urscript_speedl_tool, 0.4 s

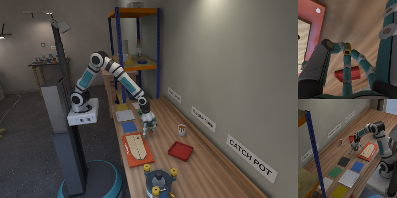R 8 712 1050, 22 98 -4, 96 -22 -18, 14, tips 0 -16 146, 101 -33 139, 8 12 146, -9 12 146, -101 -33 139. Base. Camera 780, -1 40 92, 100 1 0

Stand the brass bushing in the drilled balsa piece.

speedl(in_tool([-0.138, -0.156, -0.058, 0.01, -0.06, 0.23]), a=5)
rq_move(255)
set_thumb([0.000, 0.000, 0.000])
set_index([-0.006, 0.002, 0.005])
set_middle([0.000, 0.000, 0.000])
set_ring([0.000, 0.000, 0.000])
set_little([0.013, 0.005, 0.008])
set_base([0.000, 0.000, 0.000])
